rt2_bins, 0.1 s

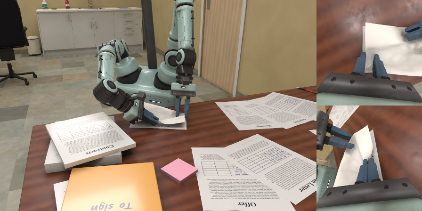R 336 250 22, -54 55 -63, 84 33 -43, 5. L 234 324 23, 31 7 -95, 22 -98 0, 23. Camera 1157 664 472, -83 -40 -39, -43 90 0

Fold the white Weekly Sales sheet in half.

0 128 128 128 128 128 128 255 127 128 127 128 128 128 193
